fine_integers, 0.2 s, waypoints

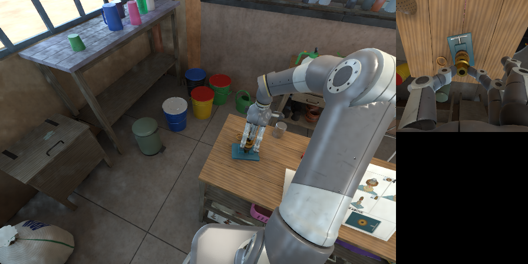R 619 -65 1023, 0 0 -100, -96 28 0, 22, tips 0 -24 175, 30 95 176, 0 22 178, -30 95 176. Base. Head 4 50. Camera 17 162 1724, 64 4 -77, 7 -100 0
61890,-6527,102283,-18909,25082,32,2228,0,-2366,17519,3034,9481,17601,0,2192,17761,-3034,9459,17606,0,0,0,701,8738

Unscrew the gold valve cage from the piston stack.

61872,-6535,102262,-15616,27247,25,2946,0,-2814,17518,3034,10172,17254,0,2594,17763,-3034,10162,17253,18,-1,-1,704,8735
